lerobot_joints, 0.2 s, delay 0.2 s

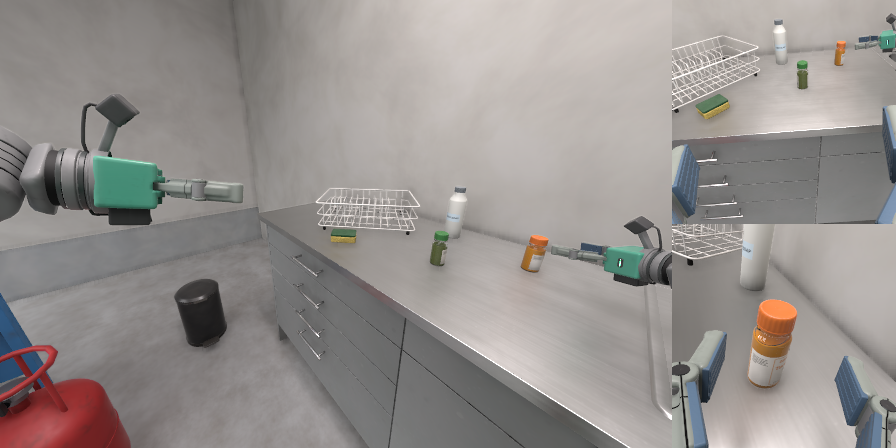R joints 101 59 71 75 -23 -8 119, 762 -451 1012, 91 37 -21, 38 -93 0, 79. L joints 158 81 57 139 -94 -33 -136, 420 246 1195, 75 -63 -22, -61 -78 14, 116. Torso joints 220. Base. Head 12 20. Camera 133 20 1265, 92 20 -34, 22 -98 0
{"right_j1.pos": 100.6, "right_j2.pos": 58.9, "right_j3.pos": 71.5, "right_j4.pos": 75.1, "right_j5.pos": -22.7, "right_j6.pos": -8.4, "right_j7.pos": 119.2, "right_grip.pos": 68, "left_j1.pos": 157.6, "left_j2.pos": 80.9, "left_j3.pos": 57.0, "left_j4.pos": 139.0, "left_j5.pos": -94.1, "left_j6.pos": -33.4, "left_j7.pos": -136.0, "left_grip.pos": 100, "t1.pos": 219.6, "forward.pos": 0.0, "left.pos": 0.0, "turn_left.pos": 0.0, "pan.pos": 12.5, "tilt.pos": 19.7}

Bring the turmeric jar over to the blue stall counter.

{"right_j1.pos": 90.2, "right_j2.pos": 52.8, "right_j3.pos": 80.6, "right_j4.pos": 67.4, "right_j5.pos": -20.8, "right_j6.pos": -8.4, "right_j7.pos": 113.0, "right_grip.pos": 58, "left_j1.pos": 157.6, "left_j2.pos": 81.0, "left_j3.pos": 57.0, "left_j4.pos": 139.0, "left_j5.pos": -94.1, "left_j6.pos": -33.4, "left_j7.pos": -136.0, "left_grip.pos": 100, "t1.pos": 219.5, "forward.pos": -0.1, "left.pos": 0.2, "turn_left.pos": 0.0, "pan.pos": 12.5, "tilt.pos": 19.7}
